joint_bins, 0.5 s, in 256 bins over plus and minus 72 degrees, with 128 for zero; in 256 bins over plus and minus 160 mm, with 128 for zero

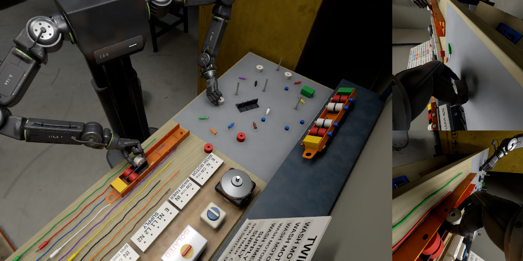R joints 44 61 -85 119 37 -21 -48, 430 -125 907, 72 9 -69, -25 96 -14, 20, tips 13 16 105, 14 58 105, 5 38 53, -9 36 47, -18 35 43. L joints 59 87 -128 122 -63 -39 72, 330 350 873, 61 36 -71, -51 86 0, 22, tips 13 -15 105, 13 -62 105, 5 -37 62, -9 -34 55, -18 -33 50. Torso joints 826. Base. Camera 962 -238 1748, -50 35 -79, 57 82 1

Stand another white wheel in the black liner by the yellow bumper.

149 120 114 120 170 112 118 15 127 121 130 127 135 131 128 128 128 128 128 128 128 128 128 128 128 128 128 128 128 128 12 129 114 125 130 141 125 128 128 126 128 128 127 128 128 127 128 128 128 128
